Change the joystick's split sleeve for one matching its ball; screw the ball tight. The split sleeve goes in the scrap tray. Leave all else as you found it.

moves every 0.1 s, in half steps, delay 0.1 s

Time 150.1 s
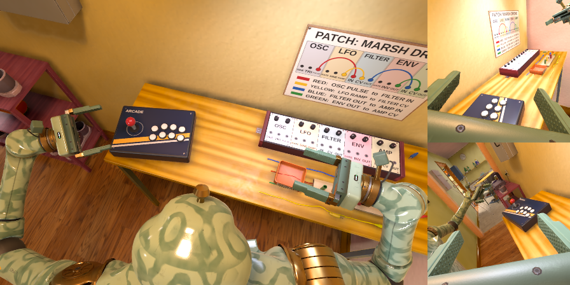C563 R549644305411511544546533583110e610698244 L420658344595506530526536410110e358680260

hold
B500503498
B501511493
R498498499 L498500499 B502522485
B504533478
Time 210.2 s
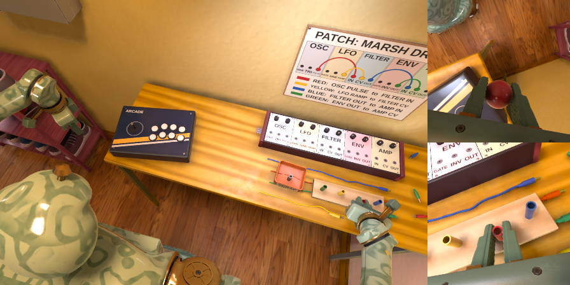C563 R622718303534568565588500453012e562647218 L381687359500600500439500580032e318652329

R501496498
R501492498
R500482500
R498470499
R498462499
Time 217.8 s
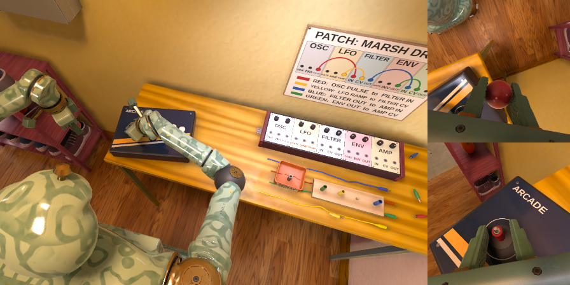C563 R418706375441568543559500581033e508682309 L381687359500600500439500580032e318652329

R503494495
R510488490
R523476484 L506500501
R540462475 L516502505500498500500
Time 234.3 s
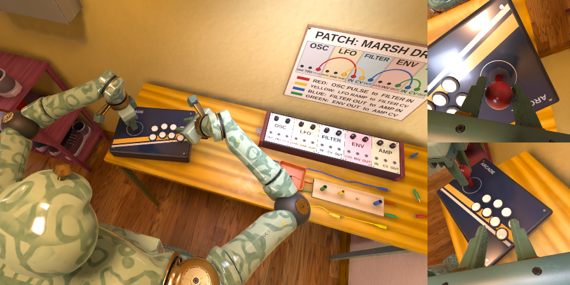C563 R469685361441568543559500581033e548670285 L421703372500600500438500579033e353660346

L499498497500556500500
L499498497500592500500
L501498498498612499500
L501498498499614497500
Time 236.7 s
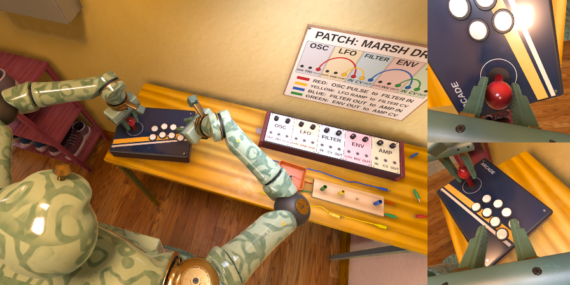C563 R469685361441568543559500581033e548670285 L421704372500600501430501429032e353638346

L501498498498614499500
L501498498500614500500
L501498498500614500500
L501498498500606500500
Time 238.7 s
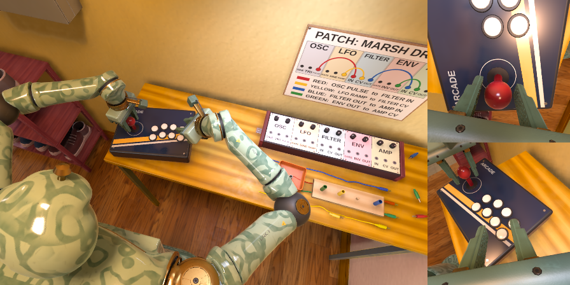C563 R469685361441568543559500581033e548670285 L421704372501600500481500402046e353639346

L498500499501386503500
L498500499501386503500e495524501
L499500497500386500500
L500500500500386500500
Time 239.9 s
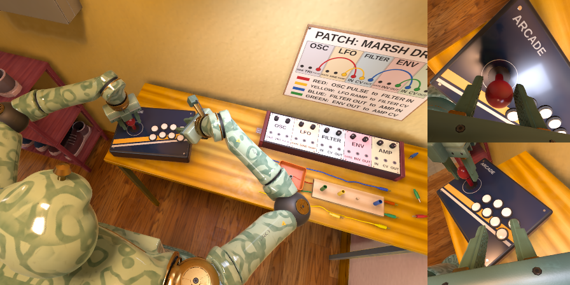C563 R469685361441568543559500581033e548670285 L421704372500600500583500556046e352650347

L498498499502386501500
L499498497502386501500
L499498497500386500500
L501500498499386502500
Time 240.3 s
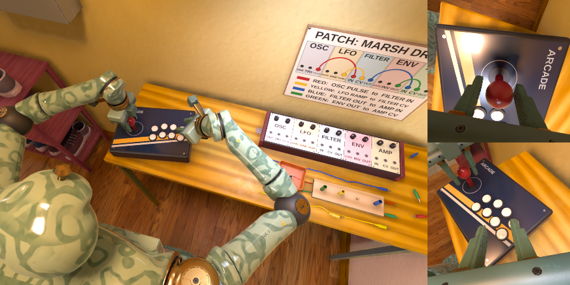C563 R469685361441568543559500581033e548670285 L421703372500600500515500599046e352654346

L500500500499386502500
L500500500500394500500
L498500499500432500500
L499500497500474500500
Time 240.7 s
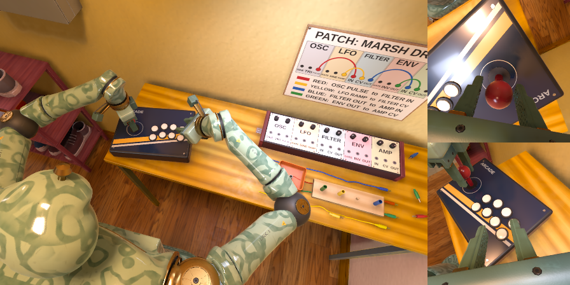C563 R470685361441568543559500581033e548670285 L421704372500600500442500581046e353659346

hold
hold
L498498499500508500460
L498498499500522500460
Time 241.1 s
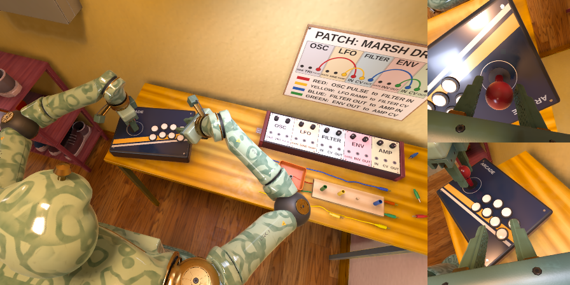C563 R470685361441568543559500581033e548670285 L421704372500600500438500579046e353660346

L500498500500558500460
L500498500500592500490
L500498500501610498490
L501498498499616497490
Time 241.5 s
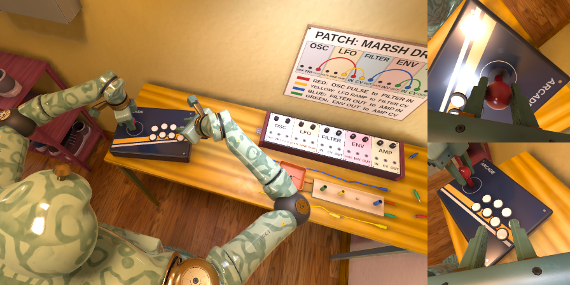C563 R469685361441568543559500581033e548670285 L421704372500600500481500598032e353657346

L501498498498614499500
L501498498500616500500
L501498498500614500500
L501498498500614500500
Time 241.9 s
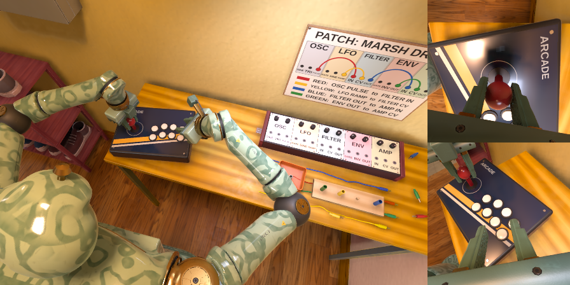C563 R469685361441568543559500581033e548670285 L421704373500600500559500580032e352652347

L501498498498616499500
L501498498498614499500
L501498498501614498500
L501498498501614498500
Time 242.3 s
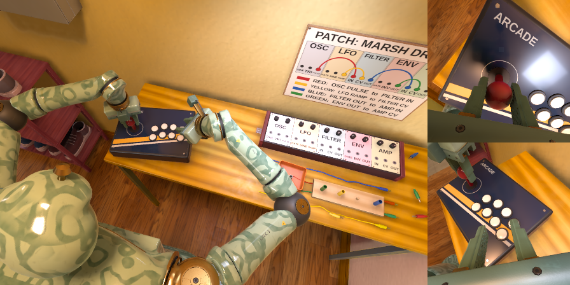C563 R469685361441568543559500581033e548670285 L421704373499600500599501511032e353647347

L501498498501614498500
L502498497499614497500
L502498497499616497500
L501498498499614497500
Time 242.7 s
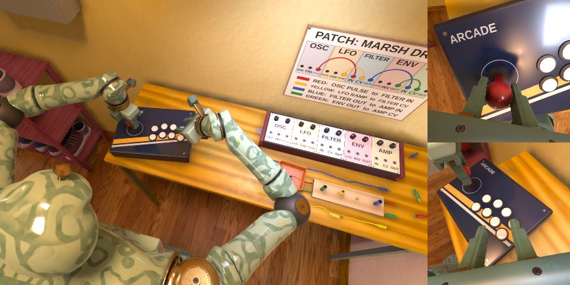C563 R469685361441568543559500581033e548670285 L421704373499600501576501435032e353643346

L501498498499614497500
L501498498499616497500
L501498498498614496500
L499498497497614498500
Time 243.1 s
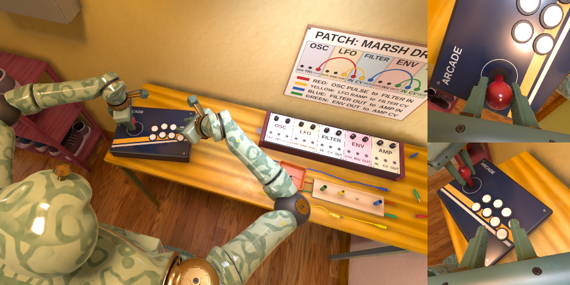C563 R469685361441568543559500581033e548670285 L421704372500600501493501400032e353639346

L499498497498614499500
L501498498498614499500
L501498498498614499500
L501498498500614500500
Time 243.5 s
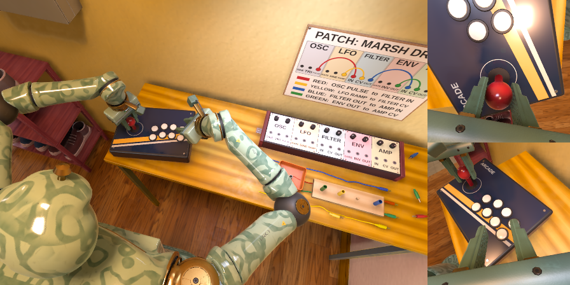C563 R469685361441568543559500581033e548670285 L421704372501600501429501429032e353638346

L501498498500616500500
L501498498500614500500
L501498498500614500500
L501498498500608500500
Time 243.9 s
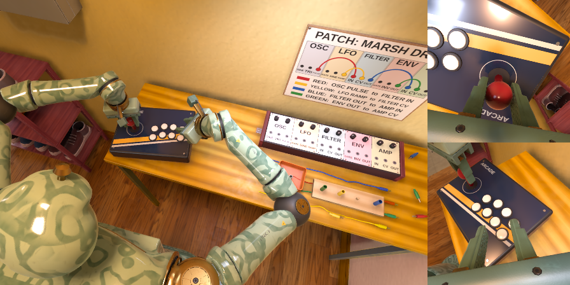C563 R469685361441568543559500581033e548670285 L421704372500600500400500504032e354635345

L503498499500570500500
hold
L503498499
hold
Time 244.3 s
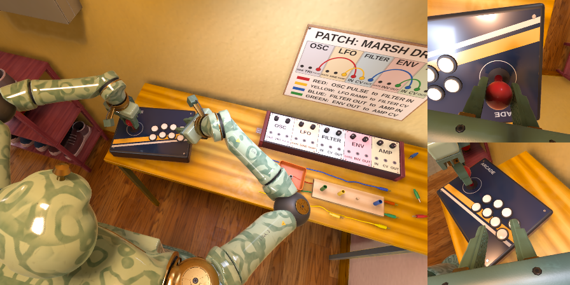C563 R469685361441568543559500581033e548670285 L421704372500600500410500544032e355634345

L503498499501498498514
L503498499500492500500
L501498498500478500500
L498498499500442500500
L498498499500408500500
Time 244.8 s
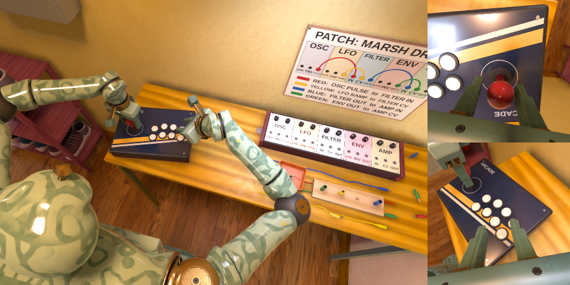C563 R470685361441568543559500581033e548670285 L421704372500600500406500534046e354634345

L500500500500390500500
L500500500500386500500
L498498499499386502500
L499498497499384502500
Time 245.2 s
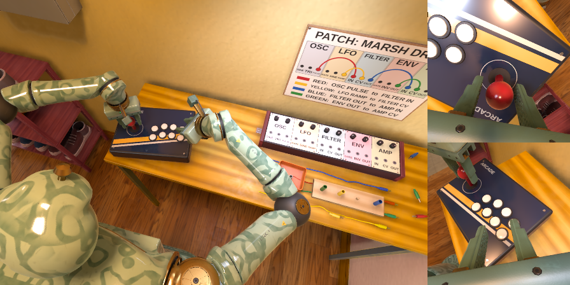C563 R470685361441568543559500581033e548670285 L421704372500600500405500467046e354636345

L501500498500384500500
L500500500500386500500
L498498499499386502500
L498498499501386503500
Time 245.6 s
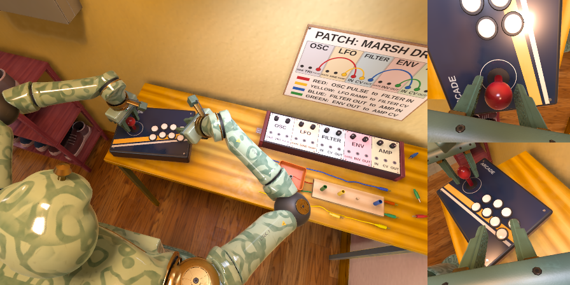C563 R470685361441568543559500581033e548670285 L421704372500600500460500408046e353638346

L499500497502386501500
L500498500502386501500
L498498499500386500500e495524501
L500498500500386500500
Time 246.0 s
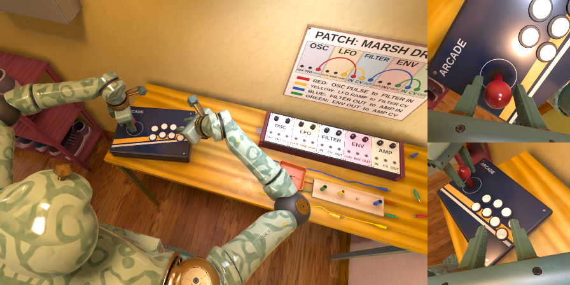C563 R470685361441568543559500581033e548670285 L421704372500600500540500409046e353641346

L498500499500384500500
L501500498499386502500
L499500497499386502500
L501498498499386502500
